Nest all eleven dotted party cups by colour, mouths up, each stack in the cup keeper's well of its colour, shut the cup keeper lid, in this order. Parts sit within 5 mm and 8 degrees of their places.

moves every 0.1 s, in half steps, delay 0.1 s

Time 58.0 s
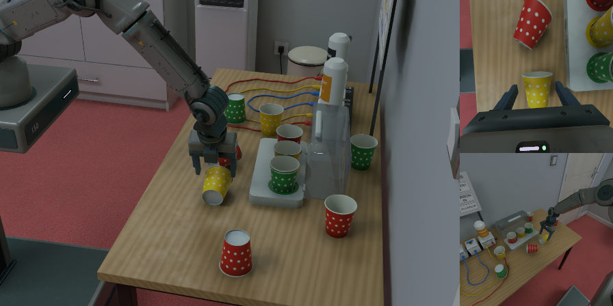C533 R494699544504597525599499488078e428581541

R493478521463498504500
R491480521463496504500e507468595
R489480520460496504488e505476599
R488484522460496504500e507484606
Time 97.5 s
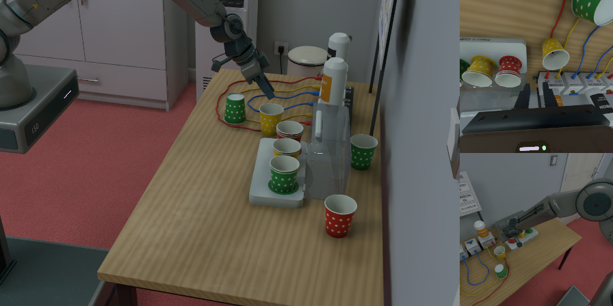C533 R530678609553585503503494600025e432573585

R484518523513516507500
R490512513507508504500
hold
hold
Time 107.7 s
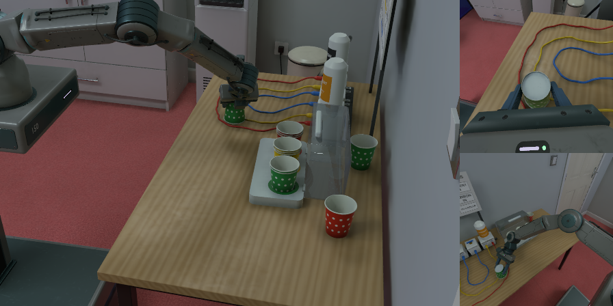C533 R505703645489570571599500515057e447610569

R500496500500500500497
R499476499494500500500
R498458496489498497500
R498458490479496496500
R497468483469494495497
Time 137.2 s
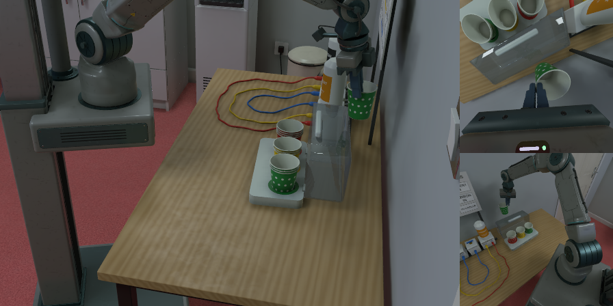C533 R577651559521598505551485584003e484565546

R392480469503538503500
R392484469503536503500
R392494466502530504500e420448518
R394508466500522503500e428460514
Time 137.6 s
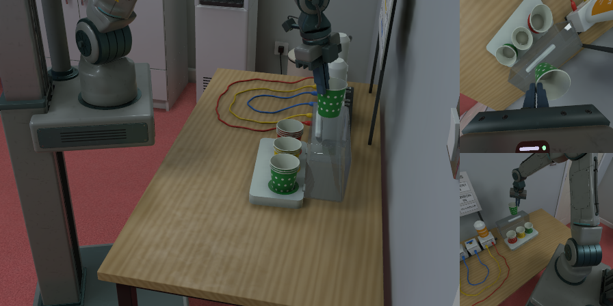C533 R554646552520598501573484567003e466549550

R402532464501514501500
R413552464
R435576463501502501500
R454590467
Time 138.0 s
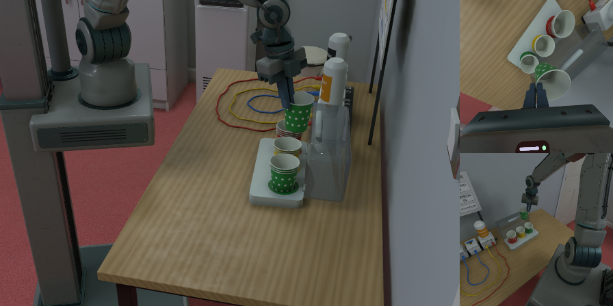C533 R535654544520598499578484560003e453543551

R473582477
R485562483
R494534492
hold
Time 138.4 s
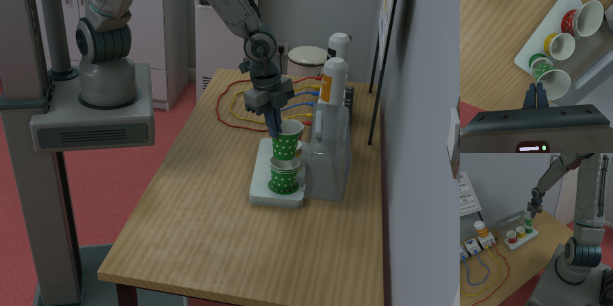C533 R529670539519598500579485560003e457547546

R500500500
hold
R501502499
R503516500
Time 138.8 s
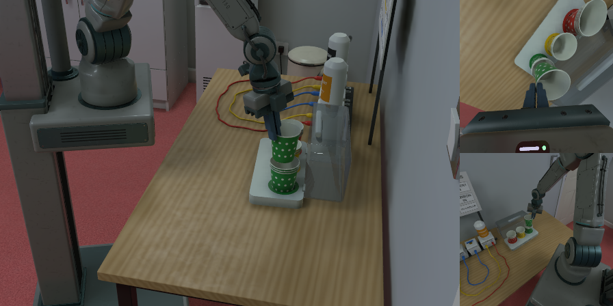C533 R529671539519598500579485560003e458548545

R504534501499500499500
R503548500e528522485
R503554500e532526484
R501556499501500499500e538528489
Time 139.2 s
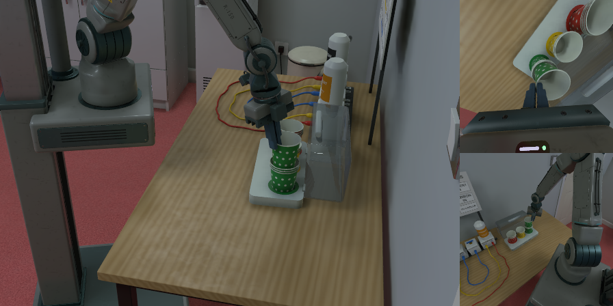C533 R530678539520598499579485560003e462551544

R501554501e538526495
R501542501
R500528500500500500513
hold
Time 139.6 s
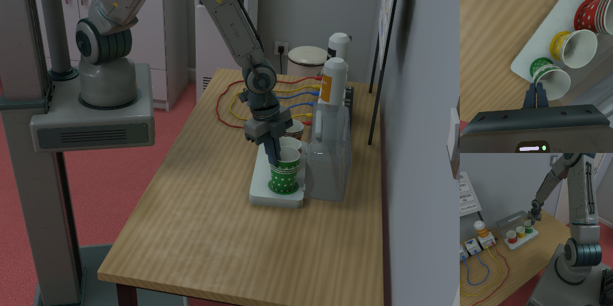C533 R530689539520598499578484560010e471557542

R500504500
hold
hold
hold
R496478499
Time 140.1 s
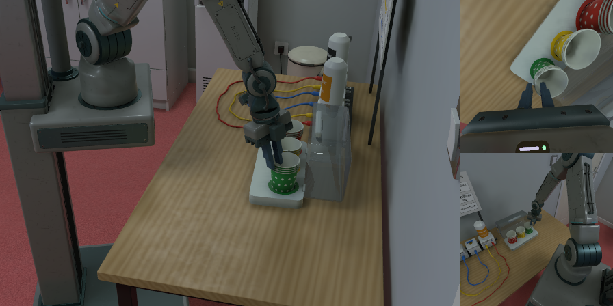C533 R530690539520598499578484560016e471557542

R497458500499498499500
R510440515493490499500
R532434533489480500500
R553434545486474500500
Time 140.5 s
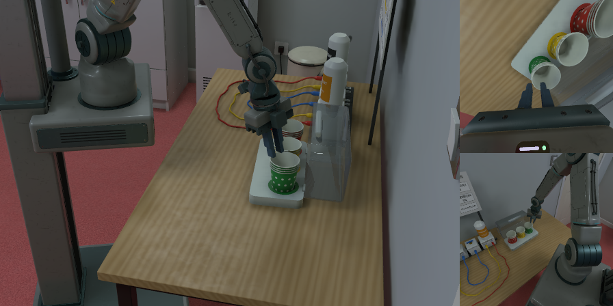C533 R533678542521598497574487566016e466551547

R566438549483470498497
R579448550483468495500e519494535
R588458550483470495494e530506526
R592476549484470493500
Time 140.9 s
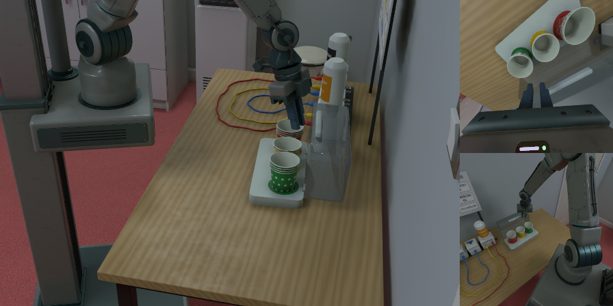C533 R546668551524597491559493581007e468549553

R593490547484470493492
R574504538489476495500
R553512526493484496500
R526510511496492496500
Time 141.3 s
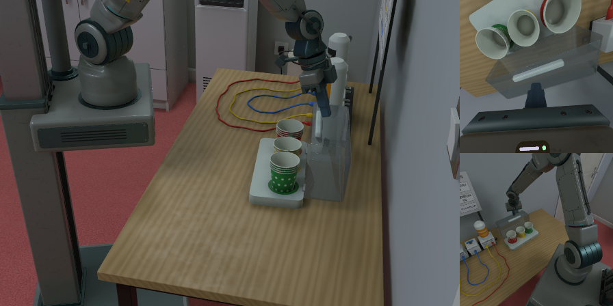C533 R564667560530594487542499591000e477554558

hold
hold
R499500499
hold
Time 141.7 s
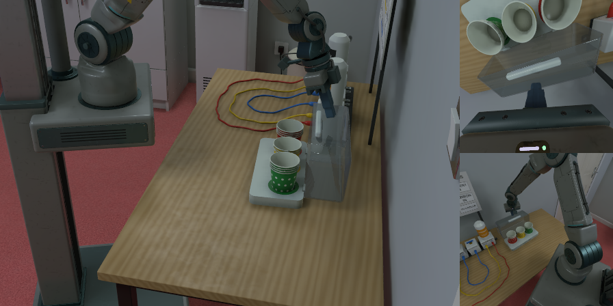C533 R566668561532594486540500592000e480555559

hold
R497518500
R492534503
R473530508501500501500
R452510510
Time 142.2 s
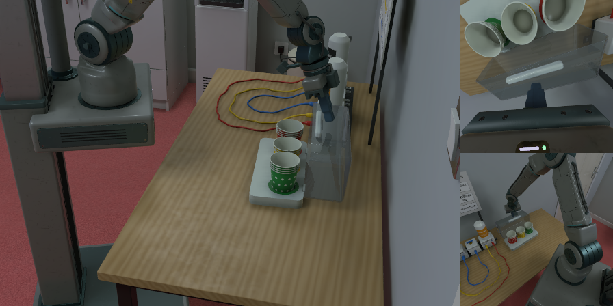C533 R565671561532594486540500592000e481556560

R435500510501500501500
R428502512502500504500e465472511
R425506512e466474512
R425510512502500504500
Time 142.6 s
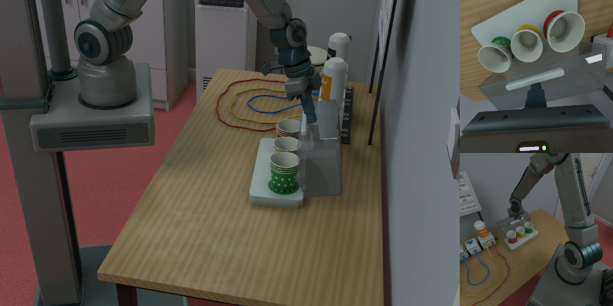C533 R553673563530594487540500592000e476551563

R425516515
R428524514502500504500
R432530513502500504500
R438536510502500504500
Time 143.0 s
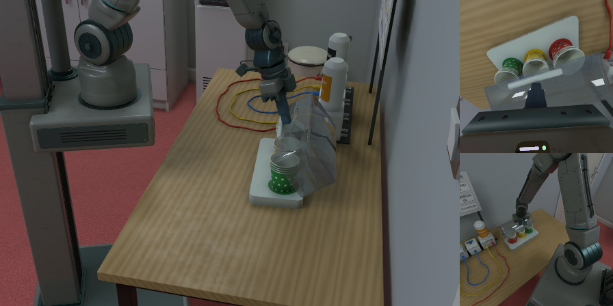C533 R537676566528595488540500592000e471546568

R454534508
R470528508501500501500
R479524505501500501500e518506531
R477526503503500503500e521510548
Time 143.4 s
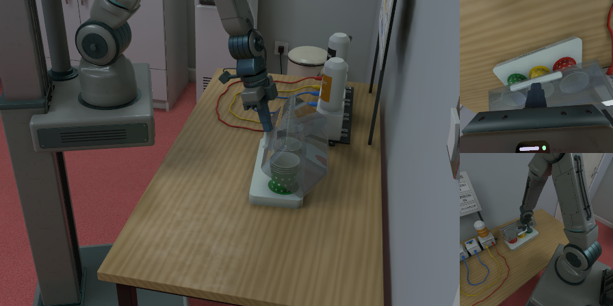C533 R526683567527596488540500592000e474547578

R476526505e526516586
R475532509500502503500e535530611
R475538506
R473548502501500501500
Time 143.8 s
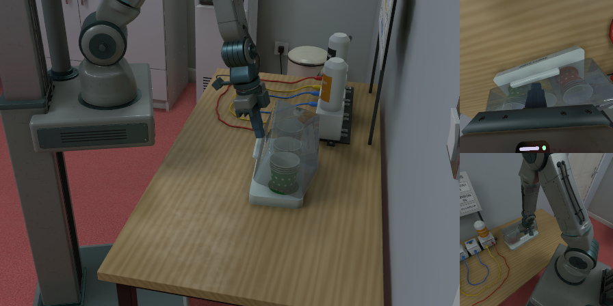C533 R521690568525596489540500591000e481552598

R476560502501500501500
R480560503500500503500
R489544503
R493524499
